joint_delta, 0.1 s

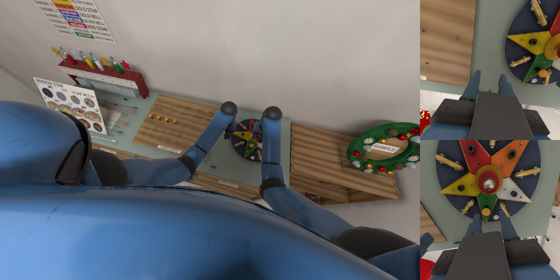R joints -9 18 87 0 -106 9, 540 -143 134, 0 0 -100, -1 -100 0, 42. L joints -21 19 87 0 -106 22, 515 45 135, 0 -1 -100, 2 -100 1, 42. Torso joints 775. Base. Camera 91 17 881, 44 12 -89, 27 -96 0

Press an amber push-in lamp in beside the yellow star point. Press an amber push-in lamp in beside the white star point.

R448515478503508553500 L532484522493489466500 B500500500
